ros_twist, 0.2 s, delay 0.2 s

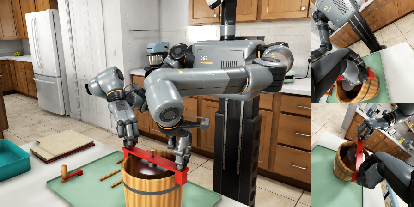R 593 -74 236, 0 -1 -100, 42 91 -1, 23, tips 16 28 123, 25 65 124, 6 69 124, -14 43 56. L 607 147 237, 0 -2 -100, 93 38 -1, 24, tips 17 -27 123, 25 -66 124, 6 -67 124, -14 -43 57. Camera 1135 516 576, -73 -63 -26, -65 76 -3

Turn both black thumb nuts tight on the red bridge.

right_twist: {linear: {x: 0.001, y: 0.004, z: 0.001}, angular: {x: -0.01, y: -0.04, z: -1.32}}
right_gripper: {position: 0.008}
right_thumb: {thumb_x: -0.002, thumb_y: 0.006, thumb_z: 0.000}
right_index: {index_x: -0.005, index_y: -0.005, index_z: 0.001}
right_middle: {middle_x: 0.000, middle_y: -0.005, middle_z: 0.000}
right_ring: {ring_x: 0.000, ring_y: 0.000, ring_z: 0.000}
left_twist: {linear: {x: 0.007, y: -0.003, z: 0.005}, angular: {x: 0.00, y: -0.01, z: -1.29}}
left_gripper: {position: 0.009}
left_thumb: {thumb_x: 0.000, thumb_y: 0.000, thumb_z: 0.000}
left_index: {index_x: 0.000, index_y: 0.000, index_z: 0.000}
left_middle: {middle_x: 0.000, middle_y: 0.000, middle_z: 0.000}
left_ring: {ring_x: 0.000, ring_y: 0.000, ring_z: 0.000}
